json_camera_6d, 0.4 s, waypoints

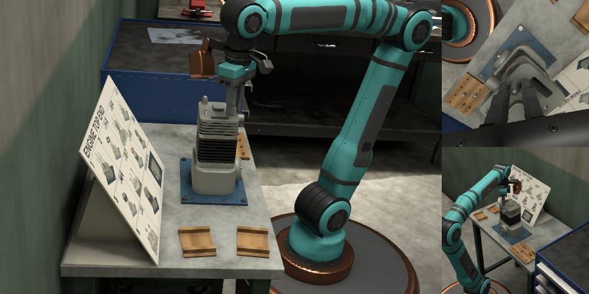R 30 -95 1291, -9 89 45, -51 35 -79, 19. Camera 728, 9 -89 -45
{"arm": {"position": [0.030, -0.095, 1.291], "rotation": [0.856, 0.301, -0.421, -0.510, 0.352, -0.785], "gripper": 0.019}}

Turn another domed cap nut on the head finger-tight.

{"arm": {"position": [0.031, -0.096, 1.292], "rotation": [0.891, -0.131, 0.434, 0.444, 0.439, -0.781], "gripper": 0.019}}
